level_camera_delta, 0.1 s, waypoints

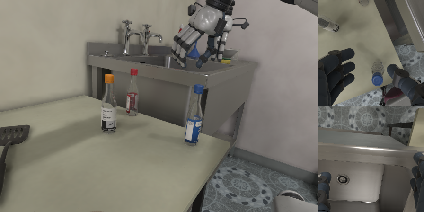R 231 36 814, 0 100 0, -40 0 -92, 126, tips 0 -75 145, 23 74 147, 0 74 147, -23 74 147. L 96 47 587, -26 93 24, 87 12 48, 51, tips 0 35 145, 23 -34 146, 0 -33 147, -23 -34 146. Camera 296, 3 31 95, 100 -9 0

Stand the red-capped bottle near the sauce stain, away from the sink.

R500500500500500500500 L431497566507518506499t500500500i500500501m500500500r500500501
